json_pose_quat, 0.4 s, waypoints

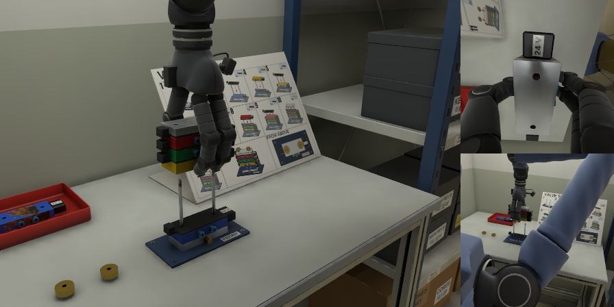R 634 -138 166, 0 1 -100, -98 17 0, 47, tips 0 -34 176, 15 35 178, -15 35 178. Base. Camera 152 330 427, 61 -71 -36, -76 -65 0
{"arm": {"position": [0.634, -0.138, 0.166], "rotation": [0.005, -0.643, 0.766, 0.002], "gripper": 0.047, "thumb": [0.000, -0.034, 0.176], "index": [0.015, 0.035, 0.178], "middle": [-0.015, 0.035, 0.178]}, "base": [0.000, 0.000, 0.000]}

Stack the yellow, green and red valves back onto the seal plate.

{"arm": {"position": [0.633, -0.143, 0.158], "rotation": [0.002, -0.643, 0.766, 0.000], "gripper": 0.032, "thumb": [0.000, -0.011, 0.168], "index": [0.015, 0.017, 0.173], "middle": [-0.015, 0.016, 0.173]}}
